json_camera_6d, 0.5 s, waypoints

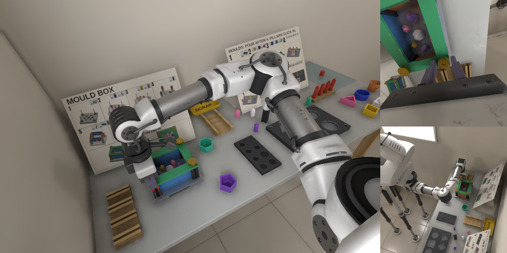R -116 158 579, 11 73 68, 41 58 -70, 35. Base. Camera 597, -11 -73 -67
{"arm": {"position": [-0.116, 0.158, 0.579], "rotation": [0.904, -0.357, 0.234, 0.412, 0.584, -0.699], "gripper": 0.035}, "base": [0.000, 0.000, 0.000]}

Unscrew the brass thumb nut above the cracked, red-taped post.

{"arm": {"position": [-0.116, 0.158, 0.578], "rotation": [0.713, 0.411, -0.568, -0.692, 0.542, -0.476], "gripper": 0.035}, "base": [0.000, 0.000, 0.000]}
